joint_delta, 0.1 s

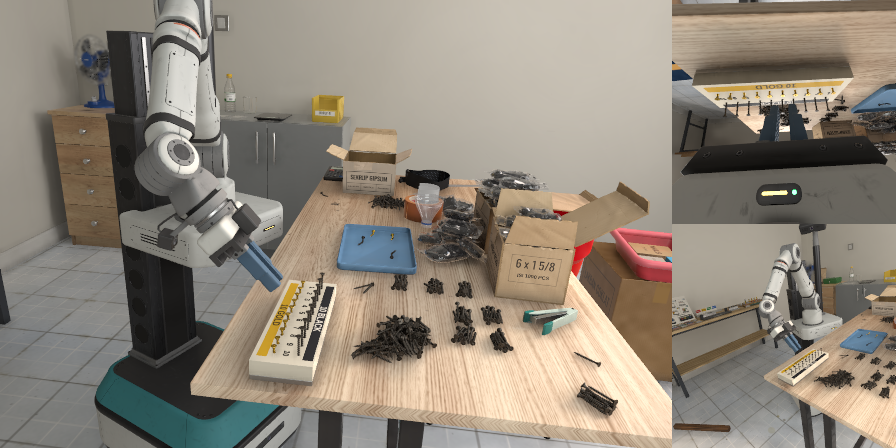R joints 49 33 100 53 53 -114, 543 -342 84, 57 33 -76, -49 87 1, 12. Torso joints 339. Base. Camera 969 -876 412, -48 81 -33, 85 52 4

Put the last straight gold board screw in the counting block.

R517462489468540536540 B500500500
